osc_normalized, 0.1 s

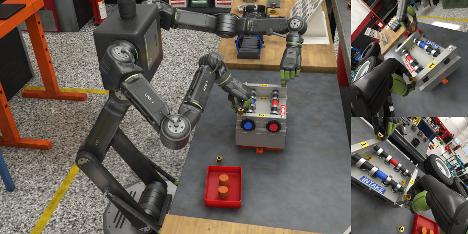R 449 -108 169, 0 -1 -100, 100 3 0, 7, tips 15 32 123, 16 63 125, 6 45 63, -10 43 56, -22 42 51. L 601 109 169, 0 0 -100, 16 99 0, 7, tips 18 -32 124, 15 -63 125, 7 -45 63, -10 -43 56, -22 -41 51. Base. Camera 560 -1371 1026, -23 79 -57, 97 22 -7

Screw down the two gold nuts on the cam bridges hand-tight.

[-0.003, 0.004, 0.002, -0.006, -0.001, 0.165, 0.77, 0.000, 0.000, 0.000, 0.000, 0.000, 0.000, 0.000, 0.000, 0.000, 0.000, 0.000, 0.000, 0.000, 0.000, 0.000, -0.004, 0.005, 0.003, 0.002, 0.000, 0.175, 0.67, -0.009, 0.009, 0.001, -0.002, -0.016, 0.000, 0.000, -0.006, 0.015, 0.001, 0.009, 0.022, 0.000, 0.000, 0.000, 0.000, 0.000, 0.000]
